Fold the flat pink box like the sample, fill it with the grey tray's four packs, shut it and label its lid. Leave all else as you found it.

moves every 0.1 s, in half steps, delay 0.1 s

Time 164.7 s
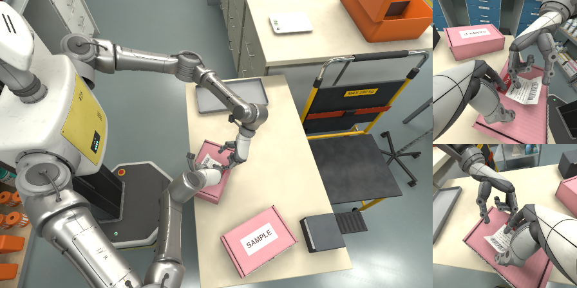C561 R489713349475572565595532501031t513518634i516584635m507547580r490544572e466638234 L505717357436577501476478594032t513484634i517418635m506453580r489456571e469670439

R472504513503494499500 Li495487500
R472502513503494499500 Li495487500
R473502513502494501500 Li495486500
R473502513504494501500
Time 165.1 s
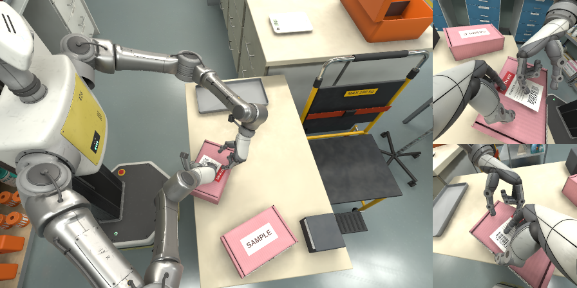C561 R483714352471571565594532506031t513518634i516584635m507547580r490544572e467643234 L505717357436577502476478594033t513484634i517417635m506453580r489456571e468669439

R473500515504494501500 Li495485499
R473500513502494501500e505506504
R485500507e506498507 Li495485499
R495500502 Li495484499
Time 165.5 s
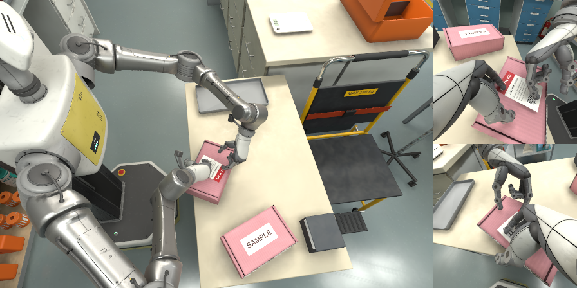C561 R478714354469569565594533510031t513518634i516584635m507547580r490544572e467645235 L505717357436577502476478594033t513484634i516416635m506453580r489456571e468669439

hold
Li495484499
Li495483500
Li494483500
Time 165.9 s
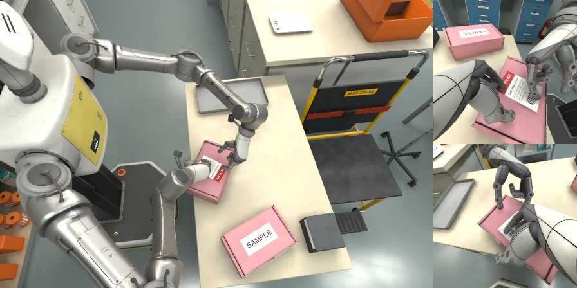C561 R478714354469569565594533511031t513518634i516584635m507547580r490544572e467644235 L505717357436576502476478594034t513484634i516416635m506453580r489456571e468669439

R502500501
Li494482499
hold
R500500500 Li495481498
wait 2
R516496485501500496500 Li494480499
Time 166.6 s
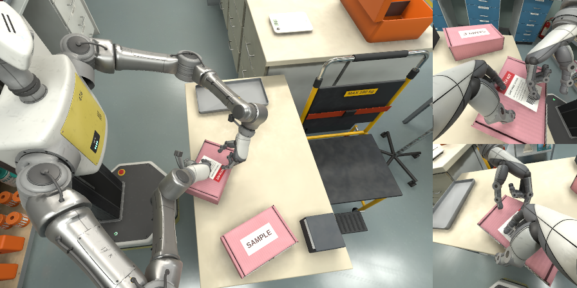C561 R478714354469569565594533511031t513518634i516584635m507547580r490544572e467644235 L505717357436576502476478594034t513484634i516416635m506453580r489456571e468669439

R531494469502500494500
R534498466501500492500
R531506473501500492500 Li494480498
R523514483500500494500
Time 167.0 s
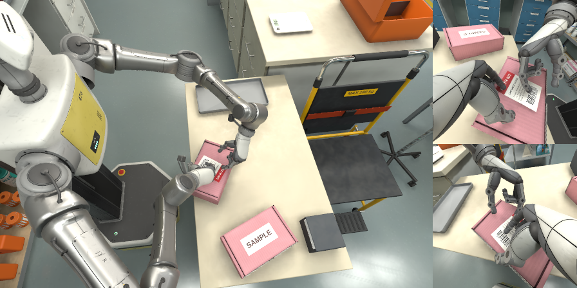C561 R483714349471570565595529511031t513518634i516584635m507547580r490544572e464642231 L505716358436577502476478594034t513484634i516415636m506453580r489456571e469669439

R514516490 Li494479498
R505514498501502498500
R499508502
R492506505499500502500 Li495478498
